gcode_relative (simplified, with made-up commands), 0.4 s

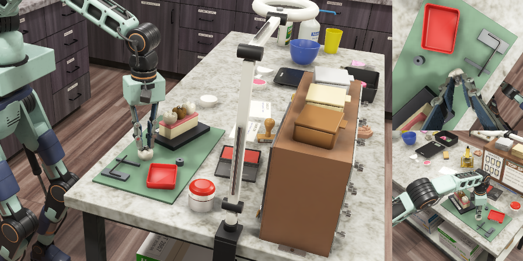R 636 -152 62, 2 0 -100, -68 -73 -1, 18. Base. Camera 1164 -1109 701, -33 81 -48, 92 40 5

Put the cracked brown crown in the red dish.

G91 G1 X-0.2 Y2.2 Z12.9
